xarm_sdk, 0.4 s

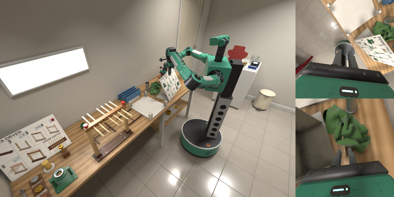R 670 -201 950, 19 53 -83, 91 -41 -5, 22. L 500 288 1288, 0 0 -100, 34 -94 0, 22. Base. Camera 339 1489 1865, 25 -77 -59, -96 -29 -2
right.set_servo_cartesian([670.3, -201.1, 950.4, -176.5, -34.0, 63.5])
right.set_gripper_position(173)
left.set_servo_cartesian([499.8, 288.4, 1287.5, 180.0, 0.1, 20.0])
left.set_gripper_position(173)
base.move(0.0, 0.0, 0.0)

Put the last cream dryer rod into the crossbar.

right.set_servo_cartesian([669.9, -194.8, 907.1, -176.6, -34.0, 63.6])
left.set_servo_cartesian([500.0, 288.7, 1287.5, 179.9, 0.1, 20.0])
